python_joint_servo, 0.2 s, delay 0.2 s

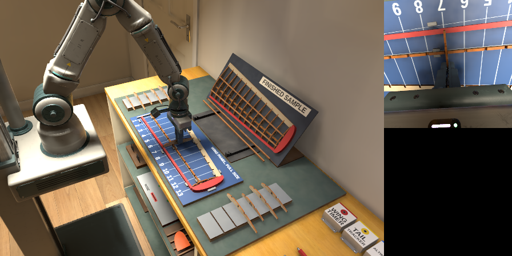R joints 8 29 -10 125 11 27 -27, 444 -121 47, 0 0 -100, 0 100 0, 3. Torso joints 539. Base. Camera 65 -926 801, 37 69 -62, 89 -46 2
arm.servo_j([0.148, 0.499, -0.182, 2.188, 0.188, 0.468, -0.477])
arm.gripper.move(0.003)
torso.move(0.539)
base.move(0.000, 0.000, 0.000)

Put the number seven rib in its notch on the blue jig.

arm.servo_j([0.148, 0.494, -0.184, 2.187, 0.185, 0.473, -0.477])
arm.gripper.move(0.000)
